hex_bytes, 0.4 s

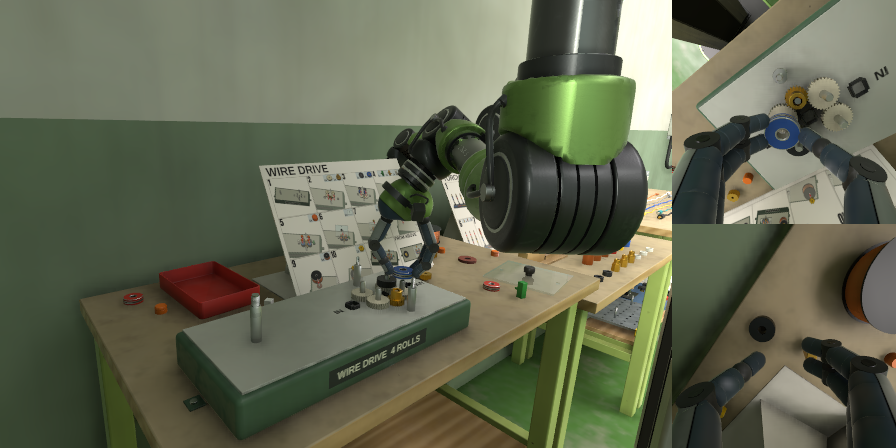R 147 288 1222, 1 100 -1, 99 -1 -10, 37, tips 0 -27 145, 12 26 147, -12 27 147. L 122 245 690, 2 100 0, -100 2 -1, 28, tips 0 23 145, 12 -22 147, -12 -22 146. Base. Camera 360, 1 24 97, 100 -3 0

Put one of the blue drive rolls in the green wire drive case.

85274184880F80C875B64800800800800800800800800800800800800800800800E59800800800800800800800800800800800800
